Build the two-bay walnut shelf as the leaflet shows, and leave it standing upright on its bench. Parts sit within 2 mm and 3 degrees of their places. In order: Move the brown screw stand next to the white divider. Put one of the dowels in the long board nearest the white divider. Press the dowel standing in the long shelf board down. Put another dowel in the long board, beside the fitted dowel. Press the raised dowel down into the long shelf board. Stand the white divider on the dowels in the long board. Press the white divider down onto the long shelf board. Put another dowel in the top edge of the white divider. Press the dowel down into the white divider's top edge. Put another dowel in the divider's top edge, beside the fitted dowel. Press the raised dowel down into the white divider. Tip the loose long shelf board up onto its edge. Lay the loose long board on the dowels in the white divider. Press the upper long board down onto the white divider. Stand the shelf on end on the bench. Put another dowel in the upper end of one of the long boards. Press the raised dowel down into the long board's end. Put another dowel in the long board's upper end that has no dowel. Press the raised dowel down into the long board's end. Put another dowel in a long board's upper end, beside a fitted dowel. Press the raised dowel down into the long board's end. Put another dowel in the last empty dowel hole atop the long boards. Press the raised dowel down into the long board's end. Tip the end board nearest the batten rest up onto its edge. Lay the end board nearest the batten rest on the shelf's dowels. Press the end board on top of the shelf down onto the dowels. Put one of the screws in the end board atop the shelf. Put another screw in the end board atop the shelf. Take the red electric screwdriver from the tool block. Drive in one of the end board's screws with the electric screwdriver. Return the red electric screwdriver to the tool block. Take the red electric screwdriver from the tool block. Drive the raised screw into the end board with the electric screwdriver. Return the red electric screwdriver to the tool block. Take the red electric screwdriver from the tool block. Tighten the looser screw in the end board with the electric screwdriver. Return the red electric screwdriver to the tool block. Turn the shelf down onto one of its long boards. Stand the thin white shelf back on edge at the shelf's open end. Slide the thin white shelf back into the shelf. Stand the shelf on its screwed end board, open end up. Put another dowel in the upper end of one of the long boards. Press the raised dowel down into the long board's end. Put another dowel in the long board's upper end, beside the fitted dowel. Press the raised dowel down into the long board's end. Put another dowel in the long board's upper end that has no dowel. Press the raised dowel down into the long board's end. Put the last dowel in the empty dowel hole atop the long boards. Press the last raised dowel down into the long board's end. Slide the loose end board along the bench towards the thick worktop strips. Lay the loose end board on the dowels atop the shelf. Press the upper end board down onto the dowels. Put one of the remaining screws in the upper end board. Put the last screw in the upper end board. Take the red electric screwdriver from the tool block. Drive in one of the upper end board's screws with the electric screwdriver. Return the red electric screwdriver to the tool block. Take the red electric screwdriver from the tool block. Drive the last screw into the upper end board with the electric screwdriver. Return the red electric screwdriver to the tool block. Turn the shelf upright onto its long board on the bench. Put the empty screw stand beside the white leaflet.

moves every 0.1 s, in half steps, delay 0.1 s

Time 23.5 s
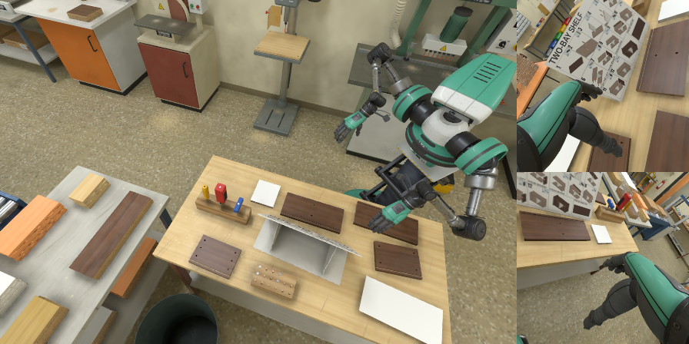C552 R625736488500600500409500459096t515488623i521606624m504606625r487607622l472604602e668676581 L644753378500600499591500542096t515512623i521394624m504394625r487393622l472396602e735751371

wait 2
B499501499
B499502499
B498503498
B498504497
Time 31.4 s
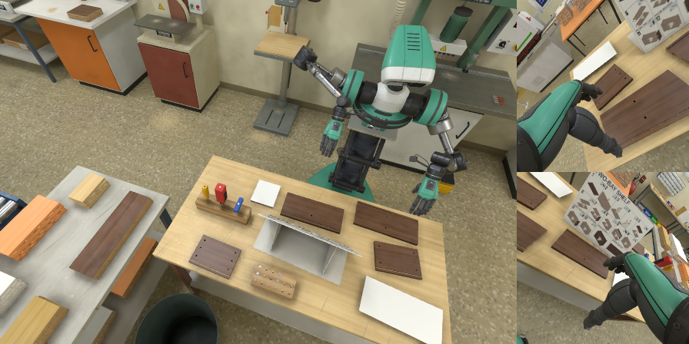C552 R598736468500600499466500406096t515488623i521606624m504606625r487607622l472604602e556676561 L690753406500600499533501595096t515512623i521394624m504394625r487393622l472396602e757751470

B506434575
B505435574
B505436572
B505437570
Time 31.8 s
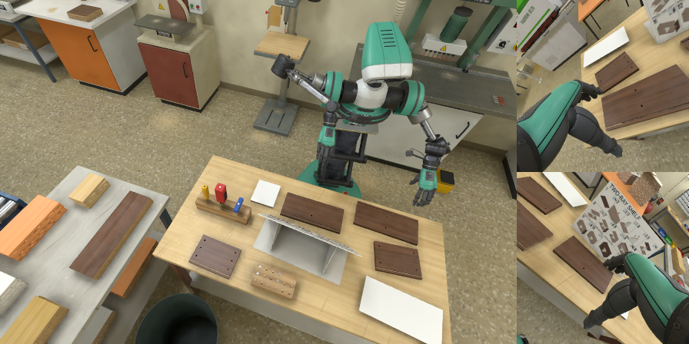C552 R591736458500600500488500401096t515488623i521606624m504606625r487607622l472604602e530676539 L694753417500600499511501599096t515512623i521394624m504394625r487393622l472396602e746751495

B505439568
B505442566
B505444563
B504447560
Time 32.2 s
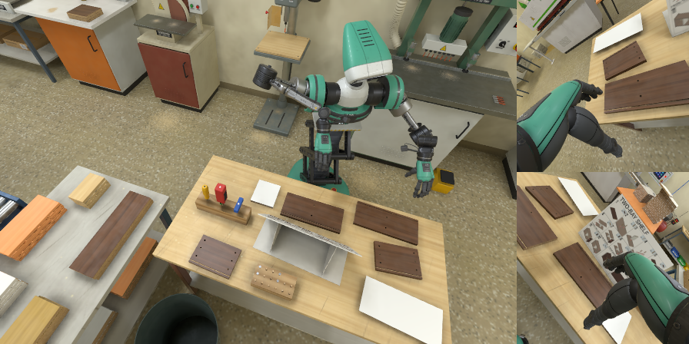C552 R586736447500600500508500400096t515488623i521606624m504606625r487607622l472604602e510676516 L695753428501600499491501600096t515512623i521394624m504394625r487393622l472396602e731751514

B503450557
B503453553
B503456549
B502460545
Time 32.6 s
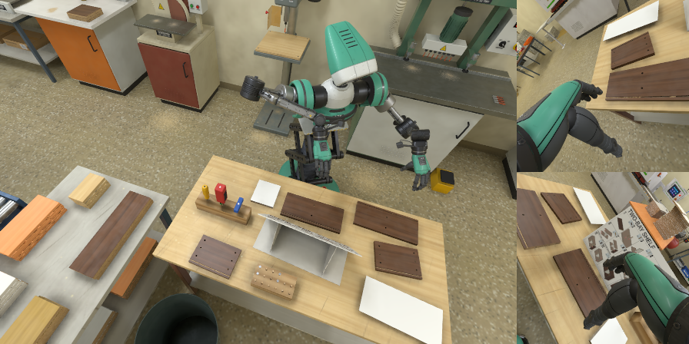C552 R583736438500600500524500403096t515488623i521606624m504606625r487607622l472604602e498676494 L694753437501600500475501597096t515512623i521394624m504394625r487393622l472396602e716751527

B502464540
B502469536
B501473531
B501477526
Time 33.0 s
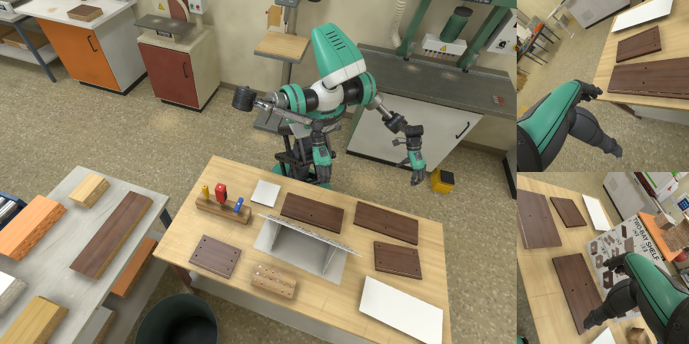C552 R583736431501600500535500406096t515488623i521606624m504606625r487607622l472604602e492676478 L693753443501600500464501593096t515512623i521394624m504394625r487393622l472396602e705751535

B501481521
B501485517
B500490511
B500495506
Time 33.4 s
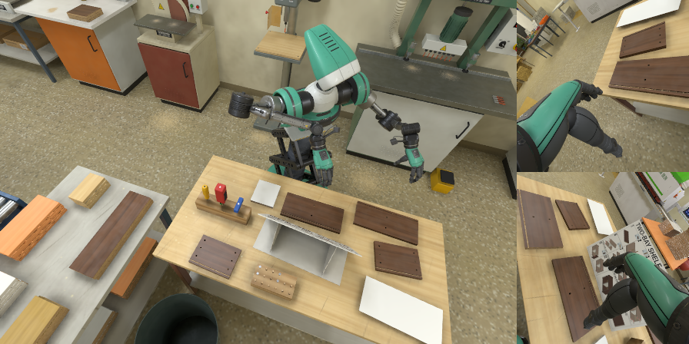C552 R583736428501600500541500409096t515488623i521606624m504606625r487607622l472604602e490676470 L692753446501600500458500591096t515512623i521394624m504394625r487393622l472396602e699751538

hold
hold
hold
hold
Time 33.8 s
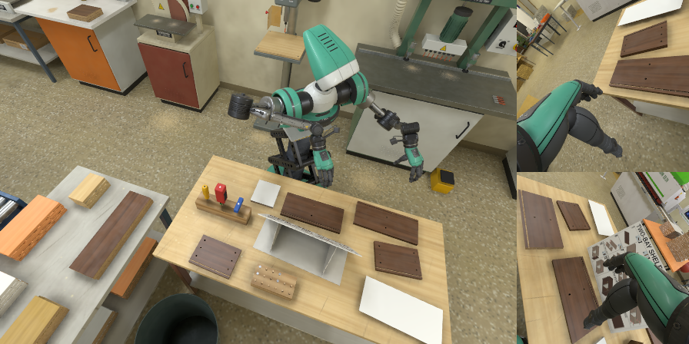C552 R583736428500600500541500409096t515488623i521606624m504606625r487607622l472604602e490676470 L693753447501600500458500591096t515512623i521394624m504394625r487393622l472396602e699751539

hold
R500506500 L500506500
R502520500e504508503 L500522500e497526494
R502538498502500500500e506526501 L502540500502500500500e495552489
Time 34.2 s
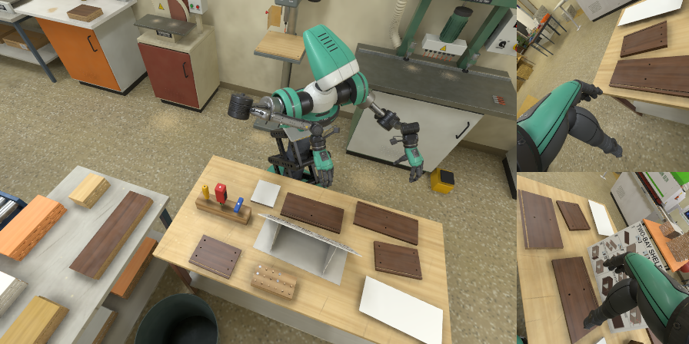C552 R583737428501600500541500409096t515488623i521606624m504606625r487607622l472604602e490676470 L693754447501600500458500591096t515512623i521394624m504394625r487393622l472396602e699753539

R500552498e504542499 L500554498e498564488
R501552496e501544496 L503552496e499562492
R500546500e500544498 L500546500e499558492
R499534504e498546500 L497534504e502554488
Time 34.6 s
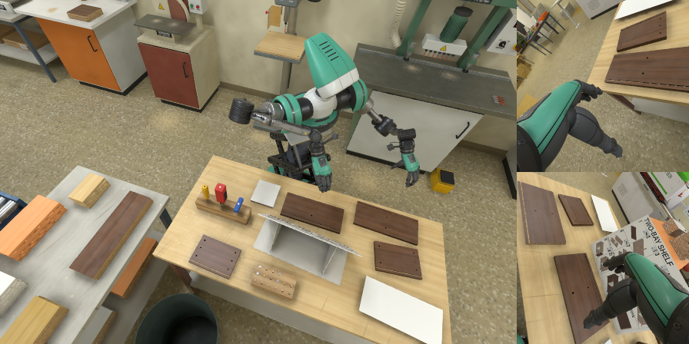C552 R583748427500600501541501409096t515488623i521606624m504606625r487607622l472604602e490686469 L693765446500600501458499591096t515512623i521394624m504394625r487393622l472396602e698766537

R497518504498500500500e494544503 L499516504498500500500e504546482
R498502502 L500500502e502524486
hold
hold
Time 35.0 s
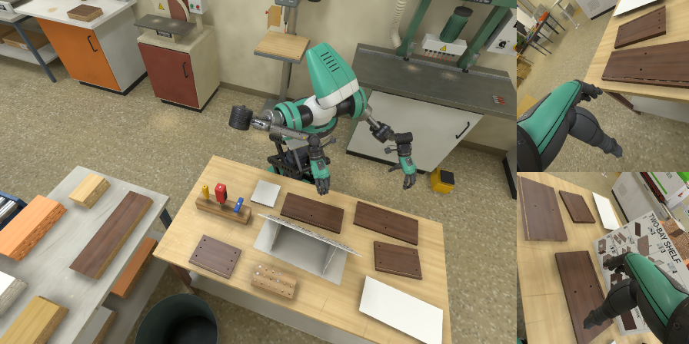C552 R583751428501600500541499409096t515488623i521606624m504606625r487607622l472604602e489692470 L693768447500600500458500591096t515512623i521394624m504394625r487393622l472396602e699772534

hold
hold
Ri500501500
Rt500495498i500507497m500503498r500501499
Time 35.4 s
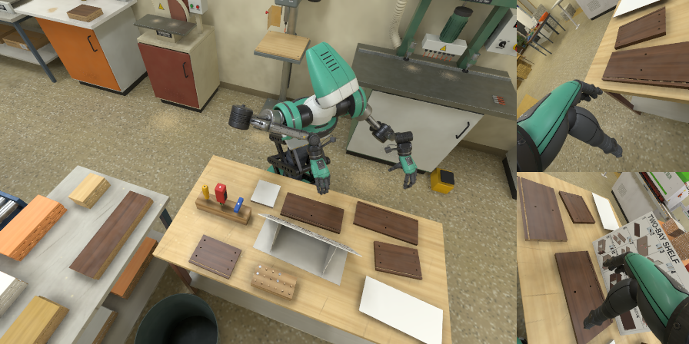C552 R583751428501600500541500409096t515488623i521606624m504606625r487607622l472604602e490691470 L693768447501600500458500591096t515512623i521394624m504394625r487393622l472396602e699772534

Rt497486493i500515491m500511494r500507496l500503498
Rt500480488i500521486m500517489r500516491l500507495
Rt500481486i500519485m500517488r500517489l498516487
Ri500510490m500513489r500516488l498517484
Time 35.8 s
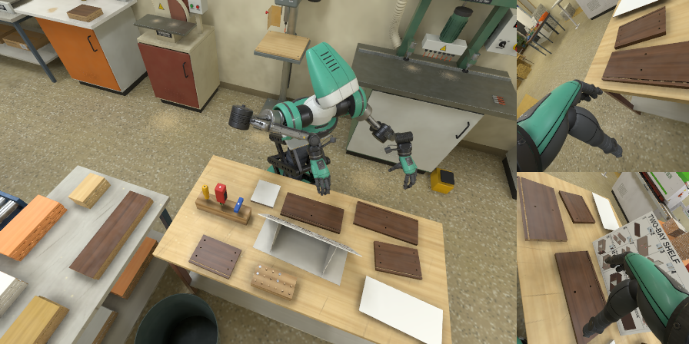C552 R583751428501600500541500409096t514472615i521622616m504620617r487618616l472608600e490691470 L693768447501600500458500591096t515512623i521394624m504394625r487393622l472396602e699772534

Rt501495494i500505494m500508493r500510491
Rl499506493
hold
R490496499500502500500t500504504i500495504m500495504r500494505l501495506
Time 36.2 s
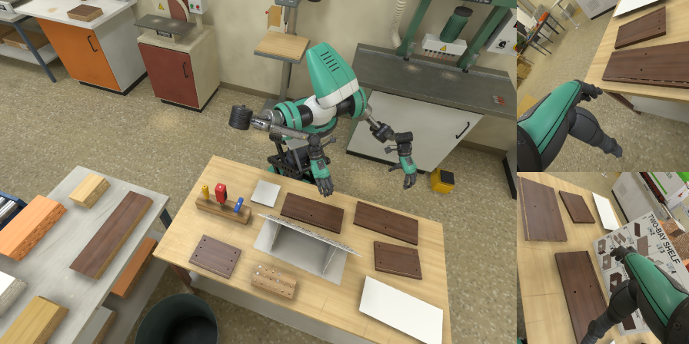C552 R583751428501600500541500409096t515464607i521629607m504630608r487630605l470622588e490691470 L693768447501600500458500591096t515512623i521394624m504394625r487393622l472396602e699772534

R466486496500504498500t500510508i500489509m500489509r500488510l501495506
R448478495499506494500t500512509i500489509m500488509r500488510l501495505
R446478495499506494500t500508507i500500499m500500499r500496503l500501499
R450480493501506496500t500513507i500495502m500498500r500498501l500499501
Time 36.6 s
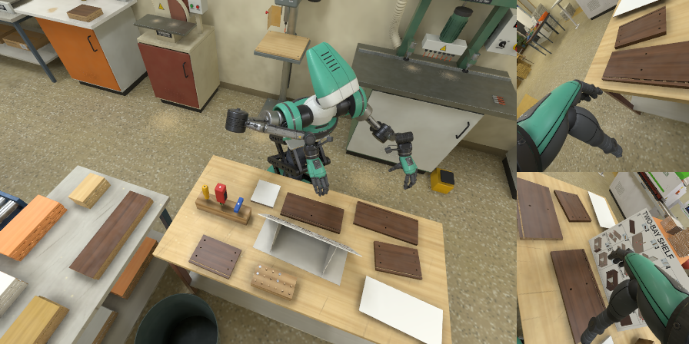C552 R576748427504600500538498408096t515474615i521619616m504619617r487619614l472616593e480706472 L693768447500600500458500591096t515512623i521394624m504394625r487393622l472396602e699772534

R454482494500506498500t500495497i500497503m500497503r500498501l500498502
R456480494500504498500t500497497i500499502m500497503e508676457
R438474494501506496500t500496498i500498502m500497503e531682464
R415468489501510494500t500502501e529640494
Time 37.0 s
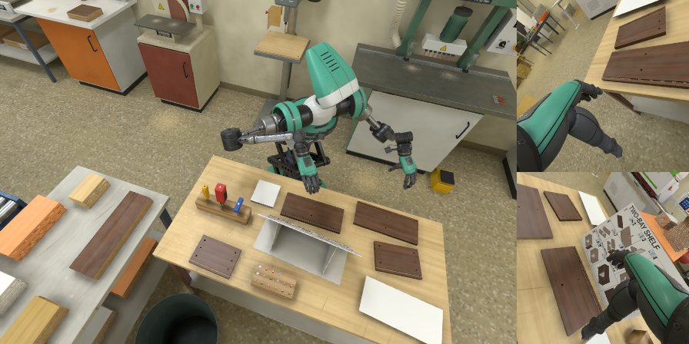C552 R566744426508600499535497406096t515474615i521618616m504618618r487617615l472614595e481741466 L693768447500600500458500591096t515512623i521394624m504394625r487393622l472396602e699772534

R399464489501512492500t500510504i500493503m500497501e509582523
R394462490501512492500t501527508i500484506m500491503e493540535
R395462488501514494500t500499500i500501500m500500501e485518538
R397460482501514494500m500503500e481502536
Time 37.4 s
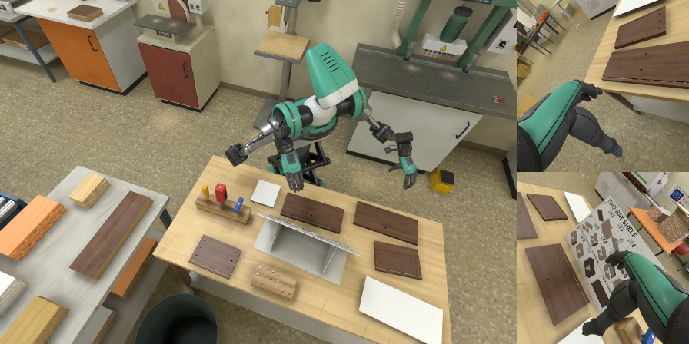C552 R546736424515599499527495404096t516491622i521607621m504612620r487617615l472614595e482754472 L693768447500600500458500591096t515512623i521394624m504394625r487393622l472396602e699772534

R398462474501514492500e479492536
R400466466501516490500e482490530
R403470457502518488500e490492515
R406476447502518488500e493490505
